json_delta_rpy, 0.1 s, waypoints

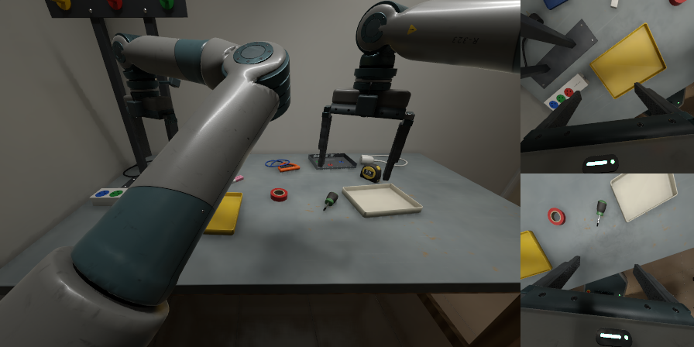R 601 59 996, 0 0 -100, 0 -100 0, 128. L 463 552 972, 0 0 -100, 0 -100 0, 128. Base. Camera 137 42 1199, 77 43 -47, 49 -87 0

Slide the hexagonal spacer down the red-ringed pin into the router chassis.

{"right": {"position": {"x": -2.7, "y": 3.5, "z": 1.2}, "rotation": {"roll": -0.2, "pitch": -0.2, "yaw": 0.1}}, "left": {"position": {"x": -2.7, "y": 2.7, "z": -0.9}, "rotation": {"roll": -0.2, "pitch": -0.2, "yaw": 0.1}}, "base": {"forward": 9.9, "left": -42.1, "turn_left": -4.6}}
